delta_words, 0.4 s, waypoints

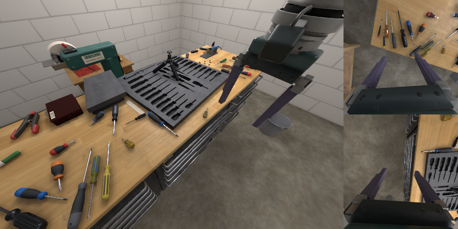R 159 195 186, -5 100 1, -62 -3 78, 80. L -414 160 -68, -3 100 8, 38 -6 92, 80. Camera 476, 0 76 66, 100 0 0

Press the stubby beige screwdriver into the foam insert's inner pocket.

R down 9 L down 9
